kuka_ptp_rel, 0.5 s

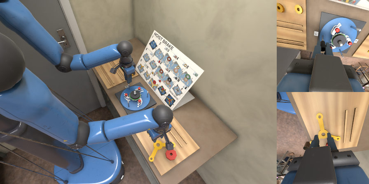R joints 22 0 105 0 -105 -111, 411 -345 80, 0 0 -100, 100 -1 0, 30. L joints -27 12 98 0 -109 28, 455 22 116, 0 0 -100, 0 -100 0, 17. Torso joints 803. Base. Camera 210 -524 790, 30 52 -80, 86 -51 -1

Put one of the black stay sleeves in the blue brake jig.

L: PTP_REL {A1 0.45, A2 -0.15, A3 -2.09, A4 0.82, A5 1.77, A6 -0.19}
L: GRIP(11.2)
